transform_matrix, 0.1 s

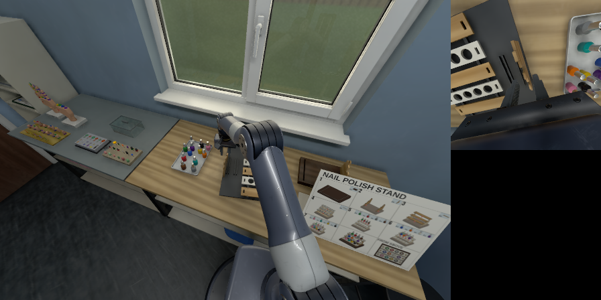R 562 366 127, -1 0 -100, -18 98 0, 30. Base. Camera 16 180 810, 63 21 -75, 32 -95 0
matrix: -0.984 -0.176 -0.010 0.562 -0.176 0.984 0.001 0.366 0.010 0.003 -1.000 0.127; gripper: 0.030
base: 0.000 0.000 0.000

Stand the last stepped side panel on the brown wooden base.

matrix: -0.984 -0.175 -0.009 0.562 -0.175 0.985 -0.001 0.366 0.009 0.001 -1.000 0.123
